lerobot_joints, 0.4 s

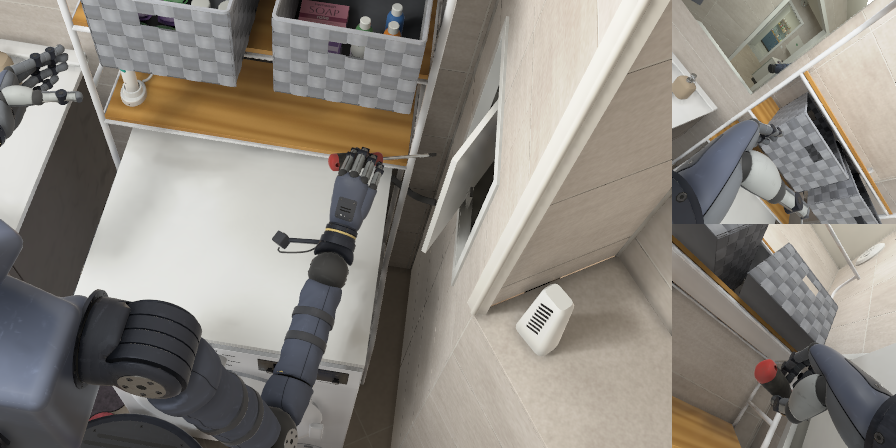R joints -6 26 11 95 30 17 -5, 597 -461 234, 94 -16 -31, 31 -3 95, 26, tips 15 27 124, 21 68 126, 4 67 125, -12 63 122, -28 65 109. L joints 49 23 -45 145 5 -92 144, 487 -4 510, 55 -83 -3, -81 -55 20, 96, tips 15 12 123, 21 -106 124, 4 -106 125, -13 -107 122, -28 -104 102. Torso joints 863. Camera -220 -476 1442, 49 3 -87, 15 -99 6
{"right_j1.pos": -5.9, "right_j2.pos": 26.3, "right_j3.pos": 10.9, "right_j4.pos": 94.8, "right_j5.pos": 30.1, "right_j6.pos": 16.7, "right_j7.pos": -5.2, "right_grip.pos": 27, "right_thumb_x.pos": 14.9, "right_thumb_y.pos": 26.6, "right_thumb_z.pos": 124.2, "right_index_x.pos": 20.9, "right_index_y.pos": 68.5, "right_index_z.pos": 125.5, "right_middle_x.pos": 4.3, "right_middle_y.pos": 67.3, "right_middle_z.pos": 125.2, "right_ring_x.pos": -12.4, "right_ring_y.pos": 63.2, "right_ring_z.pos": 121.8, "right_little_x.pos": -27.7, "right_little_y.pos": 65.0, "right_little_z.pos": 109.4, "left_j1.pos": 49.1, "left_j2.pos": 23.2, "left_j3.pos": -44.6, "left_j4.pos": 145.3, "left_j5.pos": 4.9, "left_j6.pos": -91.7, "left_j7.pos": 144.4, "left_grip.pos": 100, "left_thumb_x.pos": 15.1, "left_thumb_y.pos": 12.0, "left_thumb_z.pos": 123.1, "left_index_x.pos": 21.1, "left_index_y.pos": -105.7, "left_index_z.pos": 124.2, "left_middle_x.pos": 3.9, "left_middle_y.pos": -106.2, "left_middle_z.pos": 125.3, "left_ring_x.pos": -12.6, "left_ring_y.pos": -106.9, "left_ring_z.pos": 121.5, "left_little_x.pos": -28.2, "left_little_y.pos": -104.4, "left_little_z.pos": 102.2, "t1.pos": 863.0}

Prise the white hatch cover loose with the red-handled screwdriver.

{"right_j1.pos": -7.7, "right_j2.pos": 27.7, "right_j3.pos": 12.4, "right_j4.pos": 105.9, "right_j5.pos": 26.9, "right_j6.pos": -16.6, "right_j7.pos": -5.3, "right_grip.pos": 12, "right_thumb_x.pos": 15.0, "right_thumb_y.pos": 48.6, "right_thumb_z.pos": 117.3, "right_index_x.pos": 20.2, "right_index_y.pos": 55.7, "right_index_z.pos": 121.9, "right_middle_x.pos": 4.6, "right_middle_y.pos": 59.3, "right_middle_z.pos": 122.5, "right_ring_x.pos": -12.4, "right_ring_y.pos": 63.7, "right_ring_z.pos": 121.8, "right_little_x.pos": -27.7, "right_little_y.pos": 65.3, "right_little_z.pos": 109.4, "left_j1.pos": 48.8, "left_j2.pos": 23.9, "left_j3.pos": -43.9, "left_j4.pos": 145.5, "left_j5.pos": 5.5, "left_j6.pos": -91.2, "left_j7.pos": 144.4, "left_grip.pos": 100, "left_thumb_x.pos": 15.0, "left_thumb_y.pos": 12.0, "left_thumb_z.pos": 123.1, "left_index_x.pos": 21.1, "left_index_y.pos": -105.7, "left_index_z.pos": 124.2, "left_middle_x.pos": 3.9, "left_middle_y.pos": -106.2, "left_middle_z.pos": 125.3, "left_ring_x.pos": -12.6, "left_ring_y.pos": -106.9, "left_ring_z.pos": 121.5, "left_little_x.pos": -28.2, "left_little_y.pos": -104.4, "left_little_z.pos": 102.2, "t1.pos": 862.4}
